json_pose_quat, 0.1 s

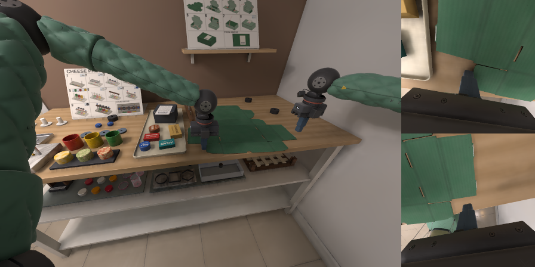R 739 -317 910, 0 0 -100, 35 -93 0, 0. L 598 95 852, 0 1 -100, 26 -97 -1, 0. Base. Camera 147 17 1237, 81 17 -57, 20 -98 0
{"right": {"position": [0.739, -0.317, 0.910], "rotation": [0.000, -0.984, -0.180, -0.002], "gripper": 0.000}, "left": {"position": [0.598, 0.095, 0.852], "rotation": [0.004, -0.991, -0.132, 0.000], "gripper": 0.000}, "base": [0.000, 0.000, 0.000]}

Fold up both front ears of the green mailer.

{"right": {"position": [0.740, -0.317, 0.909], "rotation": [0.001, -0.984, -0.180, -0.002]}, "left": {"position": [0.603, 0.078, 0.850], "rotation": [0.000, -0.989, -0.149, 0.000]}, "base": [0.000, 0.000, -0.001]}
